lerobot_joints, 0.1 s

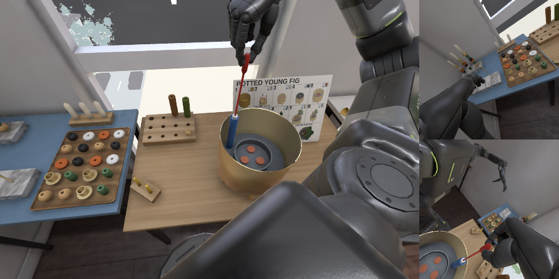R joints 91 78 -49 105 134 -101 -37, 305 -319 487, -2 5 -100, 12 99 5, 2, tips 15 35 124, 16 58 126, 7 45 63, -10 43 56, -22 42 51. L joints 102 97 -88 121 89 -66 11, 371 402 339, 0 0 -100, -97 26 0, 96, tips 14 31 112, 21 -124 112, 4 -125 113, -13 -125 110, -29 -121 89. Torso joints 313. Base. Head -36 52. Camera 63 -44 676, 48 -36 -80, -59 -81 2
{"right_j1.pos": 90.7, "right_j2.pos": 77.5, "right_j3.pos": -49.2, "right_j4.pos": 104.9, "right_j5.pos": 133.6, "right_j6.pos": -100.6, "right_j7.pos": -37.1, "right_grip.pos": 2, "right_thumb_x.pos": 15.3, "right_thumb_y.pos": 35.1, "right_thumb_z.pos": 124.3, "right_index_x.pos": 16.1, "right_index_y.pos": 58.3, "right_index_z.pos": 125.7, "right_middle_x.pos": 6.8, "right_middle_y.pos": 45.2, "right_middle_z.pos": 62.7, "right_ring_x.pos": -9.9, "right_ring_y.pos": 43.1, "right_ring_z.pos": 55.6, "right_little_x.pos": -22.0, "right_little_y.pos": 41.6, "right_little_z.pos": 50.6, "left_j1.pos": 102.3, "left_j2.pos": 96.7, "left_j3.pos": -87.6, "left_j4.pos": 121.1, "left_j5.pos": 89.3, "left_j6.pos": -65.5, "left_j7.pos": 11.0, "left_grip.pos": 100, "left_thumb_x.pos": 14.5, "left_thumb_y.pos": 30.8, "left_thumb_z.pos": 112.4, "left_index_x.pos": 21.3, "left_index_y.pos": -124.0, "left_index_z.pos": 112.0, "left_middle_x.pos": 4.4, "left_middle_y.pos": -124.6, "left_middle_z.pos": 113.3, "left_ring_x.pos": -12.7, "left_ring_y.pos": -125.1, "left_ring_z.pos": 109.9, "left_little_x.pos": -29.3, "left_little_y.pos": -120.6, "left_little_z.pos": 88.7, "t1.pos": 313.2, "forward.pos": 0.0, "left.pos": 0.0, "turn_left.pos": 0.0, "pan.pos": -36.0, "tilt.pos": 51.8}

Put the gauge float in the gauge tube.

{"right_j1.pos": 88.0, "right_j2.pos": 79.0, "right_j3.pos": -50.0, "right_j4.pos": 105.9, "right_j5.pos": 133.2, "right_j6.pos": -98.4, "right_j7.pos": -39.6, "right_grip.pos": 0, "right_thumb_x.pos": 18.2, "right_thumb_y.pos": 44.1, "right_thumb_z.pos": 122.3, "right_index_x.pos": 17.6, "right_index_y.pos": 49.0, "right_index_z.pos": 122.6, "right_middle_x.pos": 6.7, "right_middle_y.pos": 45.3, "right_middle_z.pos": 62.8, "right_ring_x.pos": -10.1, "right_ring_y.pos": 42.5, "right_ring_z.pos": 56.2, "right_little_x.pos": -21.2, "right_little_y.pos": 41.7, "right_little_z.pos": 51.4, "left_j1.pos": 102.3, "left_j2.pos": 96.8, "left_j3.pos": -87.6, "left_j4.pos": 121.2, "left_j5.pos": 89.3, "left_j6.pos": -65.6, "left_j7.pos": 11.0, "left_grip.pos": 100, "left_thumb_x.pos": 14.5, "left_thumb_y.pos": 30.9, "left_thumb_z.pos": 112.4, "left_index_x.pos": 21.2, "left_index_y.pos": -124.3, "left_index_z.pos": 111.2, "left_middle_x.pos": 4.4, "left_middle_y.pos": -124.6, "left_middle_z.pos": 113.3, "left_ring_x.pos": -12.6, "left_ring_y.pos": -125.1, "left_ring_z.pos": 109.9, "left_little_x.pos": -29.2, "left_little_y.pos": -121.0, "left_little_z.pos": 88.4, "t1.pos": 313.2, "forward.pos": 0.0, "left.pos": 0.0, "turn_left.pos": 0.0, "pan.pos": -35.9, "tilt.pos": 51.8}
